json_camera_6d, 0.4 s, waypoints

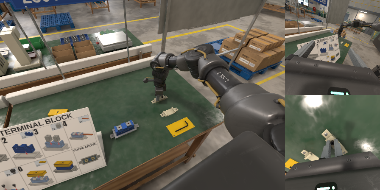R 100 20 904, 0 70 72, 3 -72 70, 12. L -530 208 267, 58 -51 63, 81 39 -44, 110. Head -29 46. Camera 1509, 0 -70 -72
{"right": {"position": [0.100, 0.020, 0.904], "rotation": [-0.999, -0.024, 0.021, 0.032, -0.716, 0.697], "gripper": 0.012}, "left": {"position": [-0.530, 0.208, 0.267], "rotation": [0.023, -0.768, -0.640, 0.813, 0.387, -0.435], "gripper": 0.110}, "head": [-0.500, 0.799]}

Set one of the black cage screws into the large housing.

{"right": {"position": [0.100, 0.008, 0.891], "rotation": [-0.999, -0.025, 0.022, 0.033, -0.717, 0.697], "gripper": 0.000}, "left": {"position": [-0.530, 0.208, 0.267], "rotation": [0.023, -0.768, -0.641, 0.812, 0.388, -0.436], "gripper": 0.110}, "head": [-0.497, 0.798]}
